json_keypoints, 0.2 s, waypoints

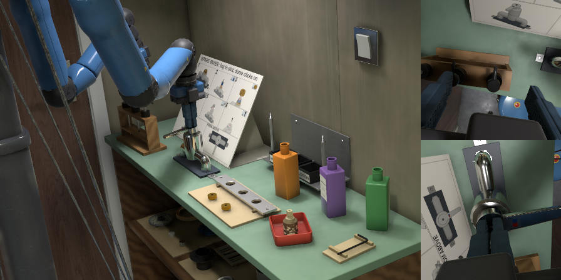R 468 98 146, -1 0 -100, -100 8 1, 7. L 444 333 239, 24 8 -97, -8 -99 -10, 94. Base. Camera -453 -1584 801, 47 81 -35, 84 -54 -10
{"right": {"points": [469.2, 97.7, 265.7, 481.8, 96.5, 145.6, 455.1, 98.6, 145.8]}, "left": {"points": [415.1, 322.9, 355.5, 439.2, 276.2, 233.5, 447.8, 389.2, 245.1]}, "base": [0.0, 0.0, 0.000]}

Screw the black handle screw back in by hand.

{"right": {"points": [469.3, 97.8, 265.4, 478.0, 92.2, 145.4, 460.8, 102.3, 145.3]}, "left": {"points": [415.6, 322.6, 355.6, 439.6, 276.0, 233.6, 448.2, 389.0, 245.2]}, "base": [0.1, 0.0, 0.000]}
